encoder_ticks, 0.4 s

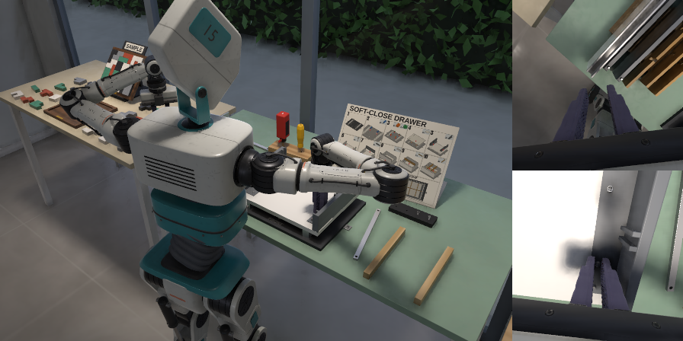R joints 89 77 -98 135 -97 84 70, 308 -294 62, -1 -1 -100, -19 -98 1, 11. L joints 106 82 -84 123 104 -107 -95, 330 360 213, 0 0 -100, 65 -76 0, 32. Torso joints 400. Base. Camera -817 -703 1027, 72 42 -56, 48 -88 -4
3062,2920,929,3590,950,3007,2843,11,3251,2976,1096,3451,3237,830,964,32,400,0,0,2048

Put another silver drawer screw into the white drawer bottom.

3074,2922,942,3592,970,3022,2841,23,3251,2976,1096,3452,3237,830,964,32,400,0,0,2048
